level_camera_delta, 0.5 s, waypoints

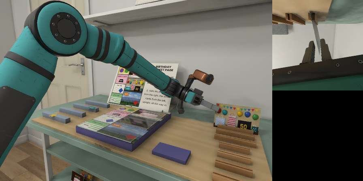R 338 203 658, 77 31 -56, 51 23 83, 16. Camera 288, 0 19 98, 100 0 0

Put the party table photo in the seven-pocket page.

R503480504501500500484
